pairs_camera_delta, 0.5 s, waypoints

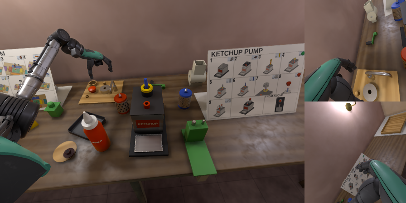R 383 -173 59, -57 -23 79, 82 -21 53, 96, tips 15 -12 123, 21 106 124, 4 106 125, -13 107 122, -28 104 102. L -259 -145 702, 2 69 73, -77 47 -42, 86, tips 15 4 124, 24 -97 125, 6 -97 125, -10 -40 66, -21 -39 60. Base. Head 22 39. Camera 518, -4 -71 -70

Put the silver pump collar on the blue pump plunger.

R: position x=+0 y=+0 z=+0 | L: position x=-11 y=+36 z=+50 rotation rx=-2.6 ry=-4.9 rz=-6.5 thumb thumb_x=+0 thumb_y=+0 thumb_z=+0 index index_x=+0 index_y=+0 index_z=+0 middle middle_x=+0 middle_y=+0 middle_z=+0 ring ring_x=+0 ring_y=+0 ring_z=+0 little little_x=+0 little_y=+0 little_z=+0 | base forward=+0 left=+0 turn_left=+0.0
